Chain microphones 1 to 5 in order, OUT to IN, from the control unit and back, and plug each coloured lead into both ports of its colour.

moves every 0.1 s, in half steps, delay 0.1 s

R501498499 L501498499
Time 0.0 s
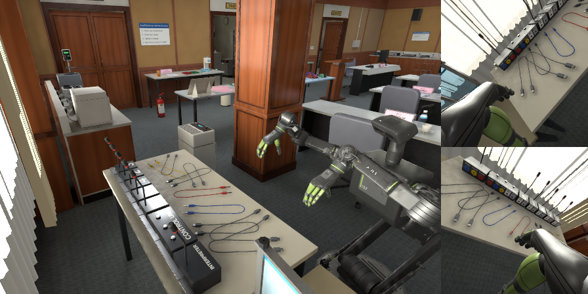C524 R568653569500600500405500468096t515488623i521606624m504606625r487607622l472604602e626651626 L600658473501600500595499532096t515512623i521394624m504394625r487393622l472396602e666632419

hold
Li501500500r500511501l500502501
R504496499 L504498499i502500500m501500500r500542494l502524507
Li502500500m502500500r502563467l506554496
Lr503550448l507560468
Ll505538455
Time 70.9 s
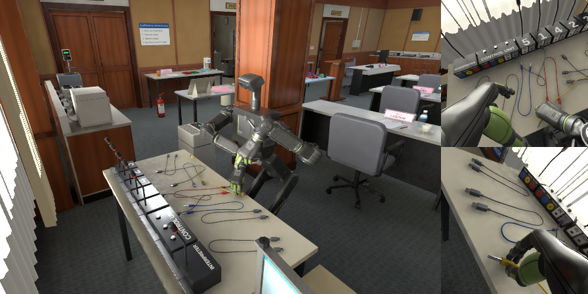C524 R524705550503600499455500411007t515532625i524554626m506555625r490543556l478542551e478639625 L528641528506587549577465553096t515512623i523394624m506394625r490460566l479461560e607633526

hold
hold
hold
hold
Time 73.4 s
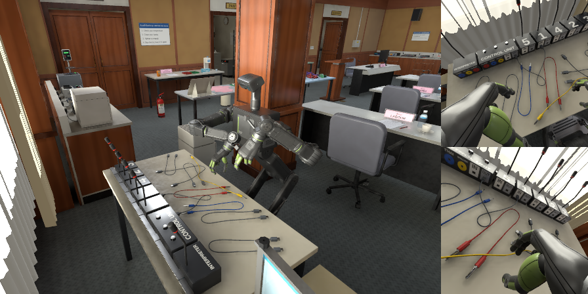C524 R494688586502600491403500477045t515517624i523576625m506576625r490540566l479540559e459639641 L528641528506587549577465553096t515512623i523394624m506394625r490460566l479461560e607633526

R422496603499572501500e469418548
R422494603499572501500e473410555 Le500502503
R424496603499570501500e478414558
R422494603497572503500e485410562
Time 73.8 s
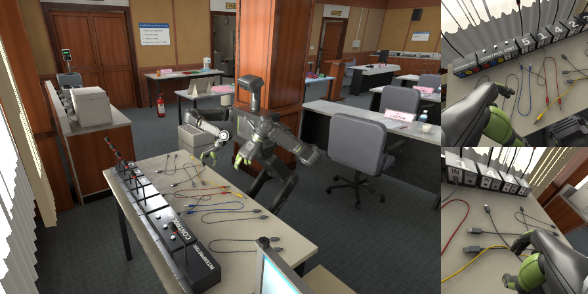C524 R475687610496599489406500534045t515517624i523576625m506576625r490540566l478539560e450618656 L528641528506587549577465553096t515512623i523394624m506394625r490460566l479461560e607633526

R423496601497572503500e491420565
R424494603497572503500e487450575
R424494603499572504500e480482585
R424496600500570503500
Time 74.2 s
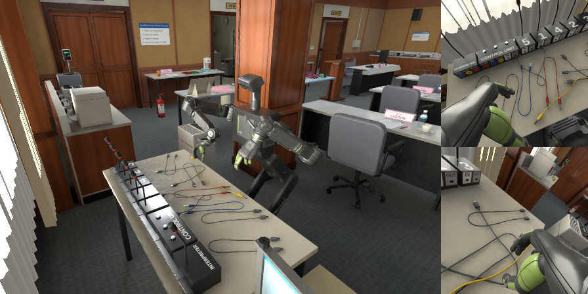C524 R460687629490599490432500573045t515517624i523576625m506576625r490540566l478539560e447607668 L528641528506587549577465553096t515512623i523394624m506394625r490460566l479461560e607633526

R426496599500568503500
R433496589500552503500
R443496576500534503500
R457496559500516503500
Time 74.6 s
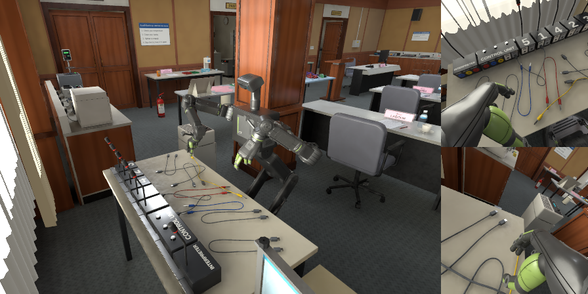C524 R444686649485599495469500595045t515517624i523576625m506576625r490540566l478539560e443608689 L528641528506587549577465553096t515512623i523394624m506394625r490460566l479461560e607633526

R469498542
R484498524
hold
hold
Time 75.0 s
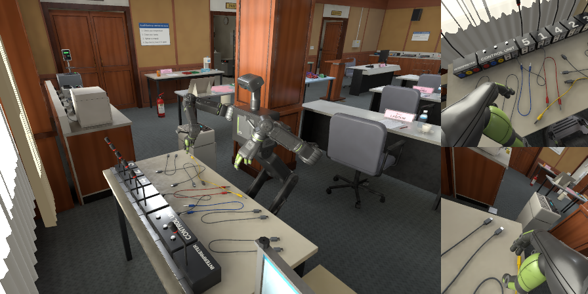C524 R438686656484599495473500596045t515517624i523576625m506576625r490540566l478539560e443609700 L528641528506587549577465553096t515512623i523394624m506394625r490460566l479461560e607633526

R500498500
R501498501500502500500
B506505506
B517513517
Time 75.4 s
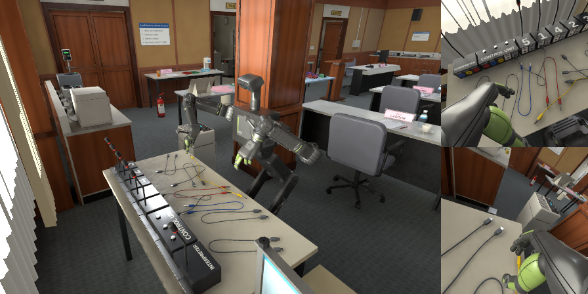C524 R438686656484599495474500596045t515517624i523576625m506576625r490540566l478539560e443609700 L528641528506587549577465553096t515512623i523394624m506394625r490460566l479461560e607633526

R499500496 B528522529
B537530538
B543536545
B545537547
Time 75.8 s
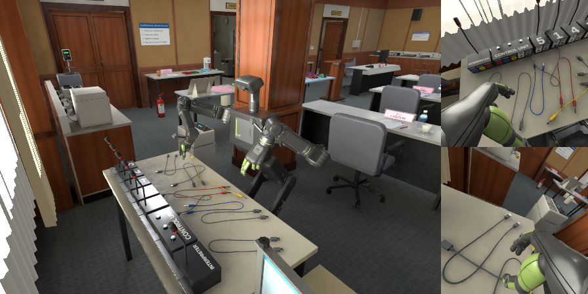C524 R434686629484599494465500594045t515517624i523576625m506576625r490540566l478539560e436609677 L535641510502587549571465560096t515512623i523394624m506394625r490460566l479461560e613633517

B544536546
B540532541
B533526534
B522518523
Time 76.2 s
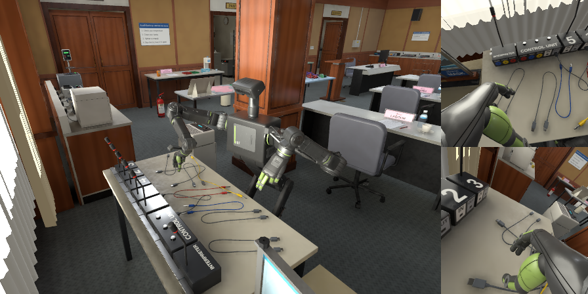C524 R432686585485599492452500588045t515517624i523576625m506576625r490540566l478539560e427609629 L550642482494587549562464570096t515512623i523394624m506394625r490460566l479461560e627633500

B510509511
hold
hold
hold
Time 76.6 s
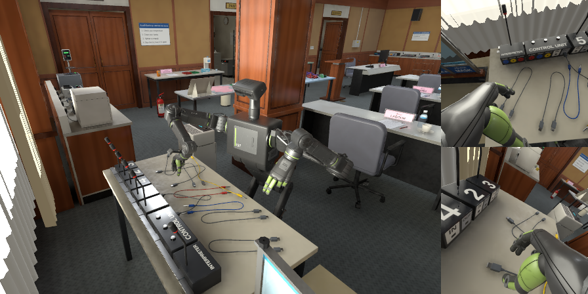C524 R433686580485599491450500587045t515517624i523576625m506576625r490540566l478539560e426609624 L553641480493587549561465571096t515512623i523394624m506394625r490460566l479461560e630633498

hold
hold
hold
hold
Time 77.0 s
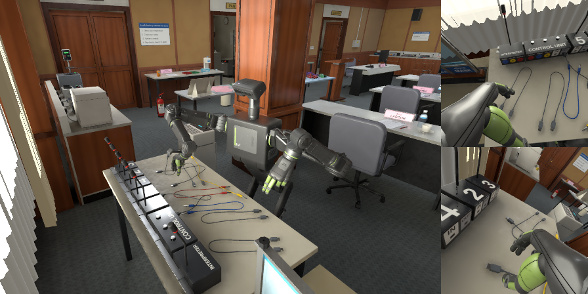C524 R433686580485599492450500587045t515517624i523576625m506576625r490540566l478539560e426609623 L552641479494587549561464571096t515512623i523394624m506394625r490460566l479461560e629633498

hold
hold
R499524504
R497548503497500500500
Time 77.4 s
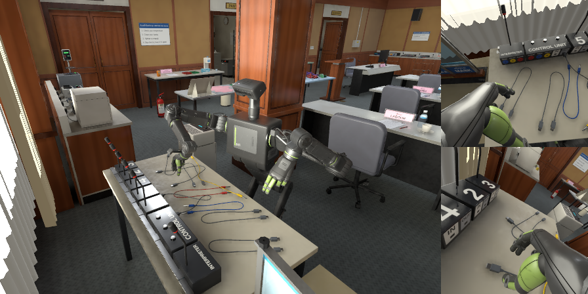C524 R433686580485598491450500587045t515517624i523576625m506576625r490540566l478539560e426609623 L552641479494587549561465571096t515512623i523394624m506394625r490460566l479461560e629633498

R497554503
R500542503
R501522504
hold
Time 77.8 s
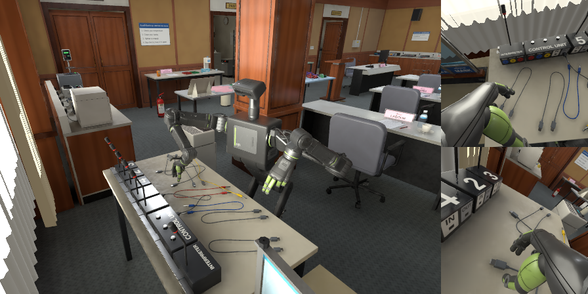C524 R432697580485598491450501587045t515517624i523576625m506576625r490540566l478539560e425615621 L552641479494587549561465571096t515512623i523394624m506394625r490460566l479461560e629633498

R500498503
hold
R499502501t500505500i500496500m500495500
R496514501499504499500
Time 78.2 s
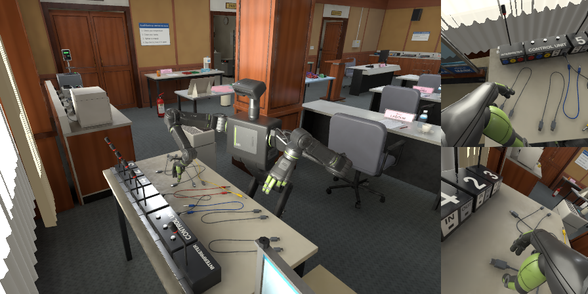C524 R432697580485598490450501587044t515517624i523576625m506576625r490540566l478539560e425615621 L552641479494587549561465571096t515512623i523394624m506394625r490460566l479461560e629633498

R493528501499508499500t500505500i500496500m500495500
R493534501t500504500i500496500m500495500
R496534501500504500500t500504500m500495500
R499524501t500504500i500497500m500495500
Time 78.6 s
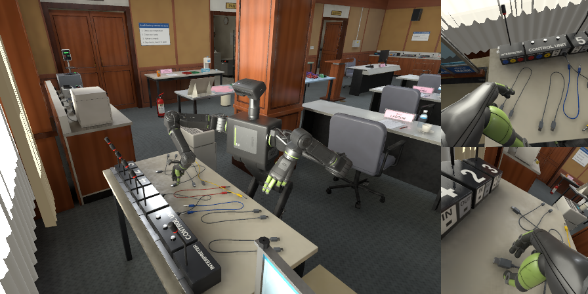C524 R431704580485599491454502589031t515524624i523570625m506568625r490540566l478539560e425620619 L552641479494587549561465571096t515512623i523394624m506394625r490460566l479461560e629633498

R500512503t500504500i500497500m500495500
R500504503t500504500i500497501m500495500
Rt500505500i500497501m500495500
Rt500505500i500496500m500495500
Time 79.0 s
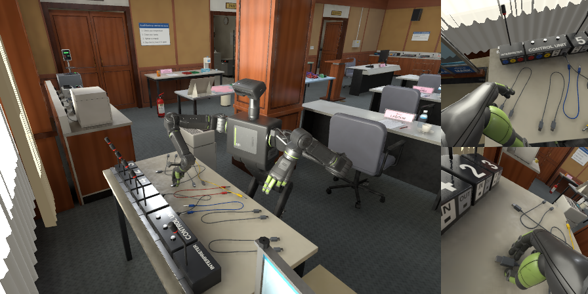C524 R431706580485598491454501589022t515528624i523567626m506563625r490540566l478539560e425621619 L552641479494587549561465571096t515512623i523394624m506394625r490460566l479461560e629633498

Rt500504500i500494500m500495500
Rt499505500i500494500m500495500
Rt499500500i500494500m500499500
Ri500494500m500501500
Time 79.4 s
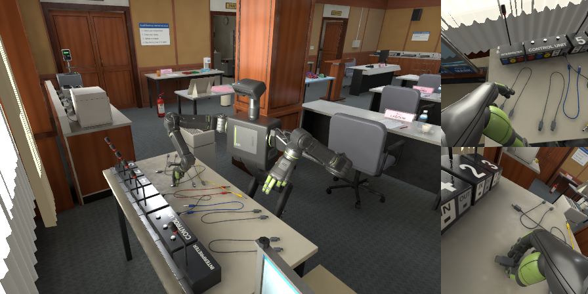C524 R431706580485599491454501589013t515532625i523560626m506558626r490540566l478539560e425621619 L552641479494587549561465571096t515512623i523394624m506394625r490460566l479461560e629633498

Ri500494500
Rt500507498i500498499m500497499
Rt501514497i499496498m500494498r500500498l501500498
R500496500r500500497
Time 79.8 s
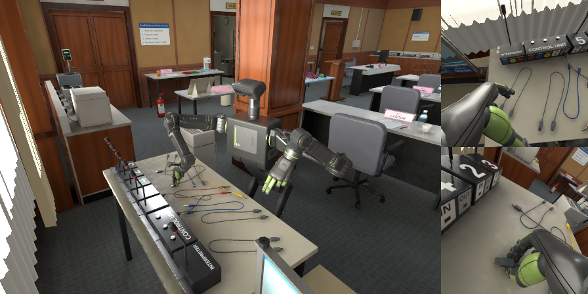C524 R431706580485598491454501589011t515531624i524557626m506558625r490540566l478539560e425621619 L552641479494587549561465571096t515512623i523394624m506394625r490460566l479461560e629633498

R500476486500506500500t502513497i499494498r500500497l501501497
R497458469503514500500t502513496i499493497m499494497r500500497
R493458448507520501500r500500497l501501498
R489470435508524500500t501515495i498492497m499492497r500500497l500500498
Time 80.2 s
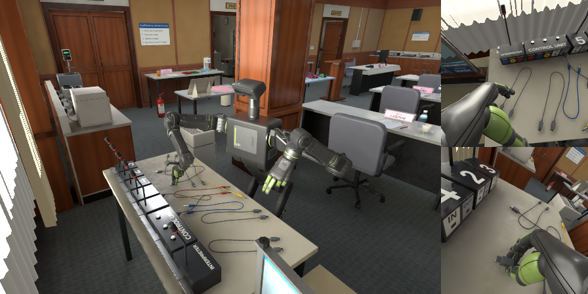C524 R430701575485599493460500592010t515533625i524558626m506558625r490540562l479540556e426619616 L552641479494587549561465571096t515512623i523394624m506394625r490460566l479461560e629633498

R489490441506518500500r500500497l500500498e522502436
R492506460503510500500t501516495i498491497m500492497l500500498
R494506483t502518494i498490497m500491496r500501497l500501498
Rl500501498
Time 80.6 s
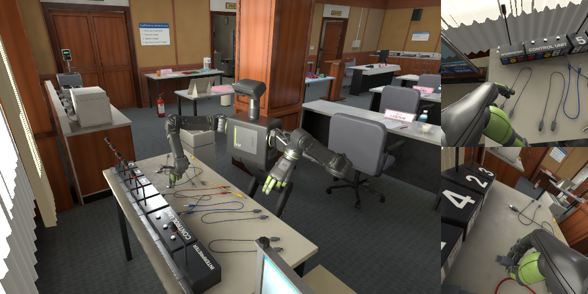C524 R428699564485599500471496596009t515533625i524558626m506557625r490540559l479540554e430619604 L552641479494587549561465571096t515512623i523394624m506394625r490460566l479461560e629633498

R499500504499500501500r500501498l500501498
Rt502519494r500501498
R497498500
R483498491500496497500
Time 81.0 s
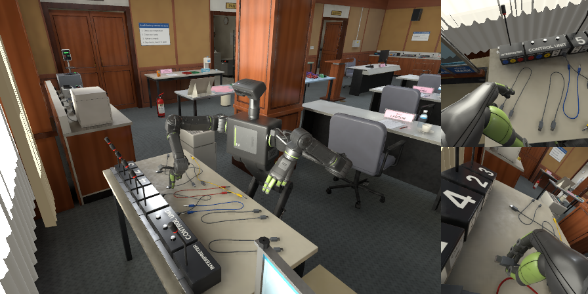C524 R428700564484599499472496596009t515534625i524558626m507557625r490542556l478541551e430620603 L552641479494587549561465571096t515512623i523394624m506394625r490460566l479461560e629633498

R466496480499494496500i498489496m499490496r500502499
R455498471499494496500
R451498470499496496500
R458498474
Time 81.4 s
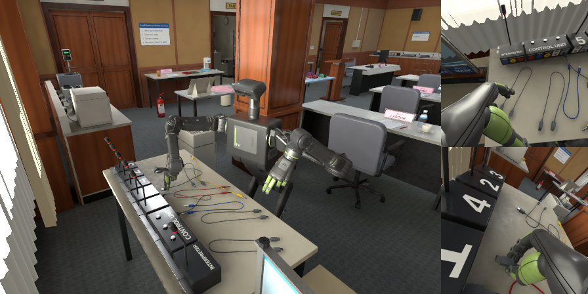C524 R419699557487599499468497595009t515533625i524558626m507557626r490543556l478541551e431621601 L552641479494587549561465571096t515512623i523394624m506394625r490460566l479461560e629633498

R466498480500498500500
R480498489
R490498496
R493498499
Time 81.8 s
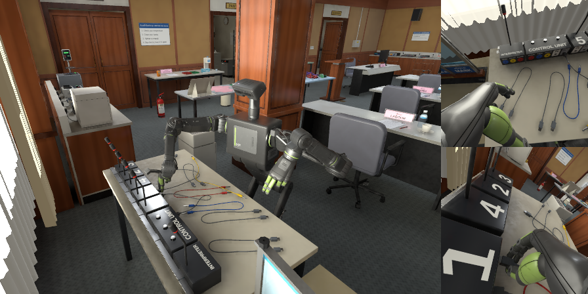C524 R414699554488599499467497594009t515533625i524558626m507557626r490543556l478541551e432622598 L552641479494587549561465571096t515512623i523394624m506394625r490460566l479461560e629633498

R493498499
R493498499
R493498499
R493498499
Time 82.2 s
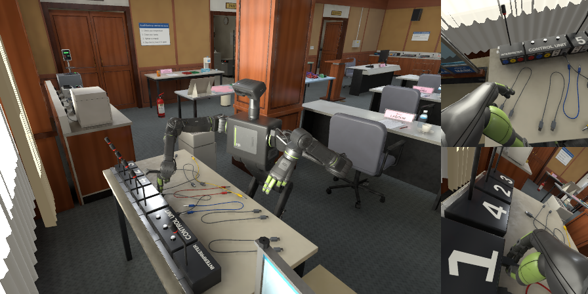C524 R413699553488599499467497594009t515533625i524558626m507557626r490543556l478541551e432622598 L552641479494587549561465571096t515512623i523394624m506394625r490460566l479461560e629633498

hold
R497498500
hold
Rt503523491i498488495m499488494r499500500
Rt504533485i497483493m499484491
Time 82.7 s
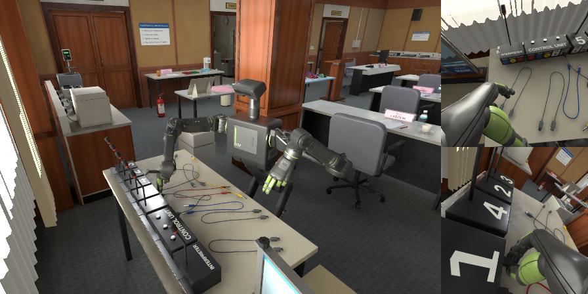C524 R413699553488599499467497594009t514533625i524558626m507557626r490543556l478541551e433623597 L552641479494587549561465571096t515512623i523394624m506394625r490460566l479461560e629633498

R496498499t505535484i496482493m498483491
R492498494
R487496490i495482492m497482491
R487498490
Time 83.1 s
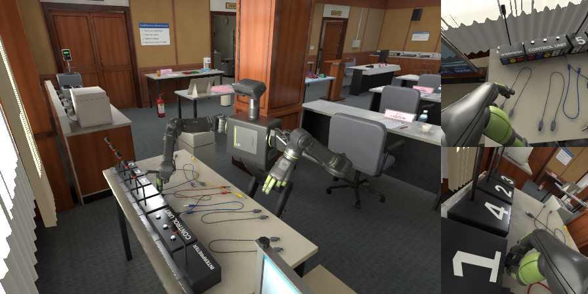C524 R412699552488599499467497594008t513534624i523557626m502556625r490543556l478541551e433623597 L552641479494587549561465571096t515512623i523394624m506394625r490460566l479461560e629633498

R483498489
R476496481t504535483i499479491
R475496477
R475496477
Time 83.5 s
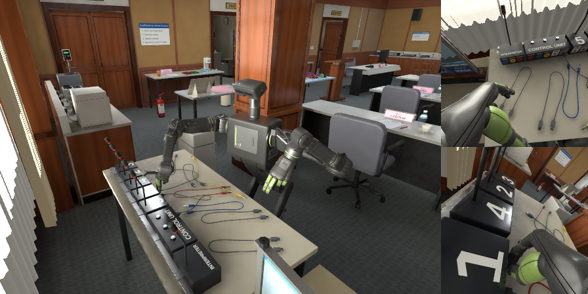C524 R411699552489599501467496594008t515535624i524558626m508557626r489543556l478541551e434624595 L553641480493587549561465571096t515512623i523394624m506394625r490460566l479461560e629633498

R476496479i491482493m496481490
R478498477
R479500479
R487498493i497477491
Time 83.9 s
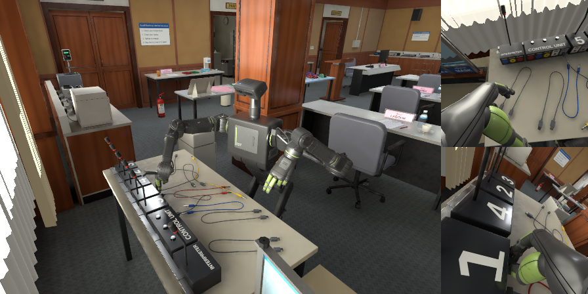C524 R411699551490599502468495595008t515537624i522560627m508559627r489543556l478541551e435625593 L553641480493587549561465571096t515512623i523394624m506394625r490460566l479461560e629633497

R496498504
R499498507
R501496504
R501496504t503536483i489482492m495480490
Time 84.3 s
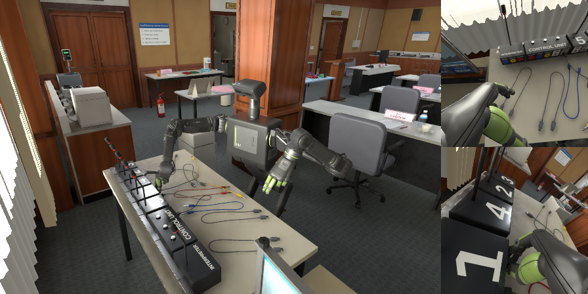C524 R412699552488599500467496594007t516535624i531556626m510557626r489543556l478541551e433623596 L552641479494587549561465571096t515512623i523394624m506394625r490460566l479461560e629633498

hold
R503498503
Ri498479491
Rt506536483
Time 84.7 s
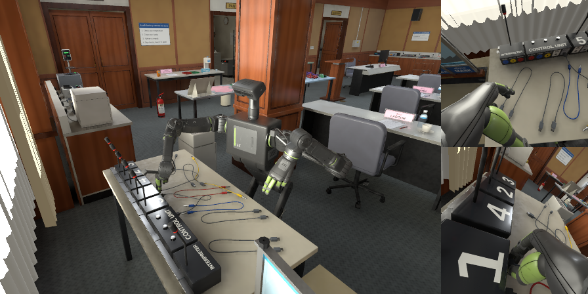C524 R411699552487599499467497594008t513534625i520558627m505556626r489543556l478541551e433623597 L552641479494587549561464571096t515512623i523394624m506394625r490460566l479461560e629633498

R501500504t504525490i499488495m501490494r500499502l500500501
R496500499t501502498i497506499m501508499r500498505l501497503
R496500499t500486499i499517499m501519499r501496507l501498507
R497496503t501482500i501518499m500520500r500498507
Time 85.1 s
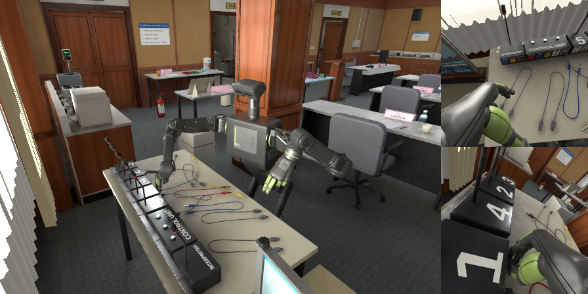C524 R411699552487599499467497594009t514534624i525559626m506558625r490542558l478540553e433623597 L552641479493587549561465571096t515512623i523394624m506394625r490460566l479461560e629633498

R504476510t501482500i499515499
R514456520500502500500t500493500i499506500m500505500r500501503l500500502
R525442545499506501500t500499500i499501500
R528440574499510501500m500499500
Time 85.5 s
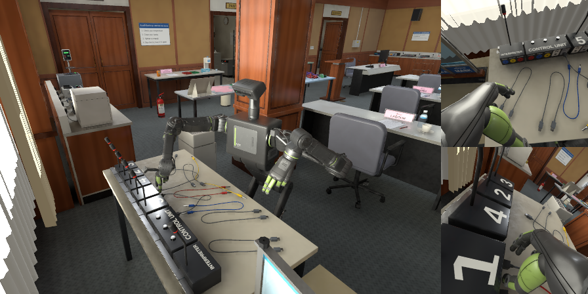C524 R413693555487599499468497595046t515516624i524577625m506577625r490540565l478539559e431618602 L552641479494587549561465571096t515512623i523394624m506394625r490460566l479461560e629633498

R516460599497512500500e475460589
R502486616497514500500e475478600
R485498622499518501500
R471500619499518501500
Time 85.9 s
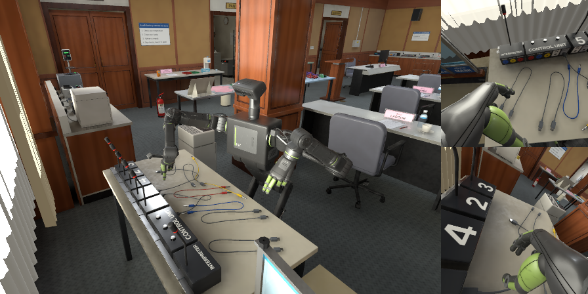C524 R416687573486599498475499597045t515517624i524576625m506576625r490541566l478539559e427612618 L552641479493587549561465571096t515512623i523394624m506394625r490460566l479461560e629633498

R462500616499518501500
R461502611499516501500
R461510611497516503500
R465520607499516504500
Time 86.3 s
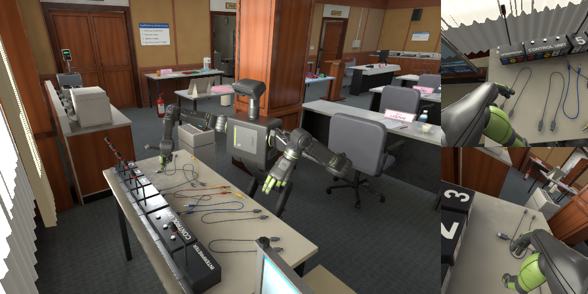C524 R407687600484599497489501599044t515517624i524576625m506576625r490541566l478539559e425616648 L552641479494587549561465571096t515512623i523394624m506394625r490460566l479461560e629633498

R474532588500514503500
R481538566500510503500
R490536544
R496528527
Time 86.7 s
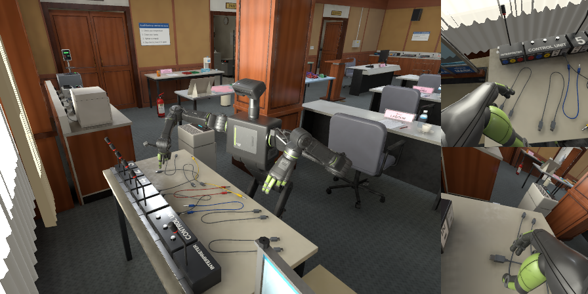C524 R401695618482598498498502600044t515517624i524576625m506576625r490541566l478539559e427621660 L552641479494587549561465571096t515512623i523394624m506394625r490460566l479461560e629633498

R499512513500500500500
hold
R501498501
hold
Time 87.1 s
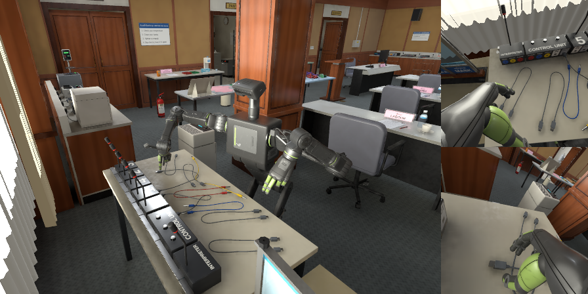C524 R401698620482598498498502600044t515517624i524576625m506576625r490541566l478539559e427622661 L552641479494587549561465571096t515512623i523394624m506394625r490460566l479461560e629633498

hold
hold
hold
R503498500
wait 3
R496514501500492500500t500505500i500495500m500495500
R493530501501486499500e497520497
R493536501501488499500i500496500m500495500e497528500
